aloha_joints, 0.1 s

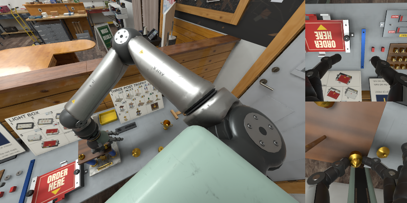R joints 107 -1 -123 104 -54 9 -80, 423 36 195, -1 0 -100, 5 -100 0, 19, tips 0 -20 144, 23 86 141, 0 17 146, -23 88 141. L joints 115 64 -127 87 -77 11 1, 513 500 262, 0 0 -100, 33 94 0, 55, tips 0 37 145, 23 -102 129, 0 -36 147, -23 -103 129. Torso joints 912. Base. Camera 116 -46 786, 51 -42 -75, -63 -77 0
[2.006, 1.124, -2.214, 1.519, -1.335, 0.196, 0.018, 0.44, 0.000, 0.037, 0.145, 0.023, -0.102, 0.129, 0.000, -0.036, 0.147, -0.023, -0.103, 0.129, 1.872, -0.017, -2.144, 1.823, -0.942, 0.165, -1.392, 0.15, 0.000, -0.020, 0.144, 0.023, 0.086, 0.141, 0.000, 0.017, 0.146, -0.023, 0.088, 0.141, 0.912, 0.000, 0.000, 0.000]

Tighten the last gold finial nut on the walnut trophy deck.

[2.005, 1.123, -2.214, 1.519, -1.335, 0.196, 0.020, 0.44, 0.000, 0.038, 0.145, 0.023, -0.101, 0.130, 0.000, -0.036, 0.147, -0.023, -0.102, 0.129, 1.831, 0.017, -2.095, 1.819, -1.000, 0.137, -1.078, 0.03, 0.000, 0.011, 0.128, 0.023, 0.081, 0.144, 0.000, -0.026, 0.118, -0.023, 0.087, 0.141, 0.912, 0.000, 0.000, 0.000]
